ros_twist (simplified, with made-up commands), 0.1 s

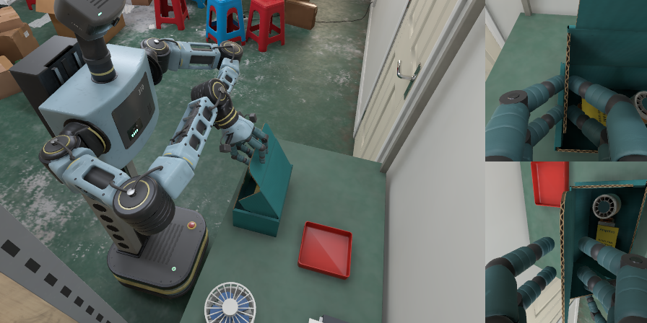R 488 -34 274, 58 -1 -82, -82 2 -58, 24, tips 19 -19 131, 19 20 131, -19 20 131, -19 -19 131. L 491 102 158, 82 0 -57, 0 -100 1, 0, tips 19 8 131, 19 -7 132, -19 -8 130, -19 7 130. Base. Camera 583 -597 911, -15 63 -76, 97 25 1

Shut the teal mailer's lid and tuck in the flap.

right_twist: {linear: {x: -0.001, y: -0.009, z: -0.005}, angular: {x: 0.04, y: -0.14, z: -0.03}}
right_gripper: {position: 0.016}
right_thumb: {thumb_x: 0.000, thumb_y: 0.024, thumb_z: 0.000}
right_index: {index_x: 0.000, index_y: -0.025, index_z: 0.000}
right_middle: {middle_x: 0.000, middle_y: -0.022, middle_z: 0.000}
right_ring: {ring_x: 0.000, ring_y: 0.026, ring_z: 0.000}
left_twist: {linear: {x: 0.000, y: 0.000, z: 0.000}, angular: {x: 0.00, y: 0.00, z: 0.00}}
left_gripper: {position: 0.003}
left_thumb: {thumb_x: 0.000, thumb_y: 0.023, thumb_z: 0.001}
left_index: {index_x: 0.000, index_y: -0.024, index_z: 0.002}
left_middle: {middle_x: 0.000, middle_y: -0.024, middle_z: 0.002}
left_ring: {ring_x: 0.000, ring_y: 0.023, ring_z: 0.001}
cmd_vel: {linear: {x: 0.000, y: 0.000}, angular: {z: 0.00}}
